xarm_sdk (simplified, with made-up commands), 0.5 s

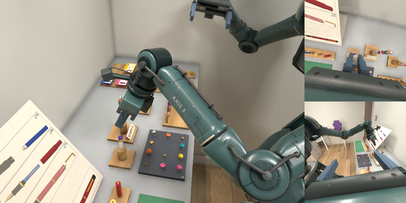R 420 -114 332, -3 96 -27, 99 7 15, 110. L 605 257 160, 43 2 -90, 5 -100 0, 15. Camera 400 700 593, 20 -77 -61, -96 -26 1
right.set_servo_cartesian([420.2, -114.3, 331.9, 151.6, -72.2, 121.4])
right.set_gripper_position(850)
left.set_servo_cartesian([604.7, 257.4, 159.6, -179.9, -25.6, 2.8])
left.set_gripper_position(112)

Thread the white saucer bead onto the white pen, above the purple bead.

right.set_servo_cartesian([420.3, -114.3, 331.9, 151.6, -72.2, 121.4])
left.set_servo_cartesian([609.2, 256.9, 147.6, -179.9, -25.7, 2.7])
left.set_gripper_position(0)
